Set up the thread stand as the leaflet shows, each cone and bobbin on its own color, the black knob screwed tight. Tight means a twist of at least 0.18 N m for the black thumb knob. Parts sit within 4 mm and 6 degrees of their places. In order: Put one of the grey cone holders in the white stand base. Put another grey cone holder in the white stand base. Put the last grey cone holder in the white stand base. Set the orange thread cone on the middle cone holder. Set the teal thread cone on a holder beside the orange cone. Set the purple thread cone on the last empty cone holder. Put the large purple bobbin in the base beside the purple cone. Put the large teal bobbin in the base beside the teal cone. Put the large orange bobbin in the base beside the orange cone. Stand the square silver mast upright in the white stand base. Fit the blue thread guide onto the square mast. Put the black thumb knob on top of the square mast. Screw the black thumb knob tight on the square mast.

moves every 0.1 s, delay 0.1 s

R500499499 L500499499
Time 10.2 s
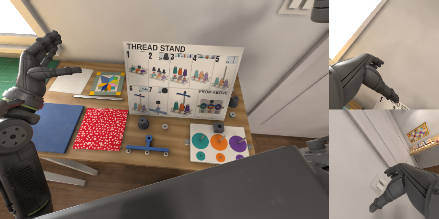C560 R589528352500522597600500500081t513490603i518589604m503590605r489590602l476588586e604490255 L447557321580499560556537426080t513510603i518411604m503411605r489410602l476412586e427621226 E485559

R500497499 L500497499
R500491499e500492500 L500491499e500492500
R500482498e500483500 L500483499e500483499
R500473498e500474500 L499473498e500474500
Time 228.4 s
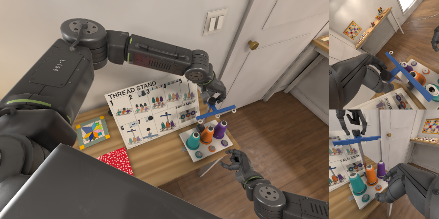C556 R561645292449576540562500578025t512513604i512564605m505536563r492534555l482533550e626574226 L550617338497600499405497468041t513488605i520434606m505434605r492466555l482467550e456554332 E523556

L501496501502428497500t500498500i500502500m500501500e543498497
L501496500502449498500t500498500i500501500m500501500e535490498
Lt500494499i500503500m500503500r500500499l500500499e524492498
L499498501502487500500t500499500i500501500m501500500r501500500l501500500
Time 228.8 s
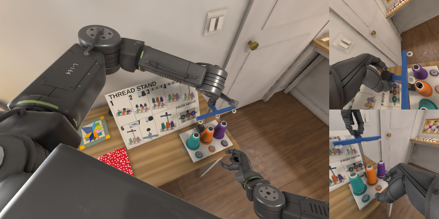C556 R561645292449576540562500578025t512513604i512564605m505536563r492534555l482533550e626574226 L551617339500600499451499413035t513484605i520436605m505436605r492466555l482467550e465556332 E523556

Lt500495499i500503499m500502499r500500499
Lt500499500i500503500m500503500r500500501l500500501
Lt500497500i500504500m500504500
Lt500497501i500504501m500504501
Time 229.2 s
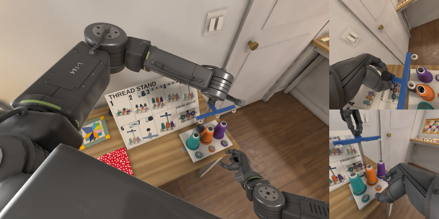C556 R561645292449576540562500578025t512513604i512564605m505536563r492534555l482533550e626575226 L551617339500600500461500408027t513480604i520440605m505439605r492466555l482467550e468556331 E523556

Lt500502500i500504500m500504500
Lt500499500i500501500m500501500
Lt500494498i500502499m500502499r500500499l500500499
Lt501488497i499502499m500502499r500500497l501500498
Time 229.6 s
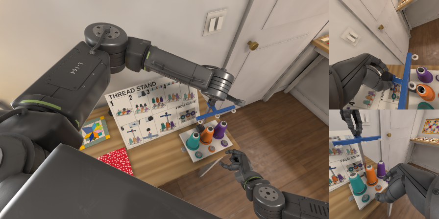C556 R561645292449576540562500578025t512513604i512564605m505536563r492534555l482533550e626575226 L551617339500600500461500408025t513480604i520443605m505442605r492466555l482467550e468556331 E523556

Lt501487497i499504499m500504498
L498500500i499505499l501500498e501496500
L497500500500509500500i499506499m500506498r500500498l501500498e495493501
L497500500499530500500r500500498
L498500500499552500500r500500498l500500498e467487504
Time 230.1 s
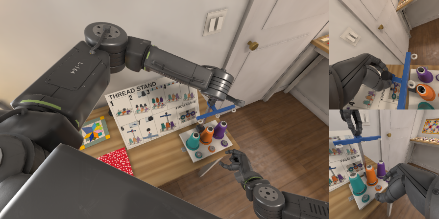C556 R561646292449576540562500578025t512513604i512564605m505536563r492534555l482533550e625575226 L550617339500600500460500409023t513478604i520442605m505441605r492466553l483467548e468555331 E523556

L497500500499568500500
L497500500500573500500m500505499r500500498l500500498
L498499501500571499500
L499499502500566498500
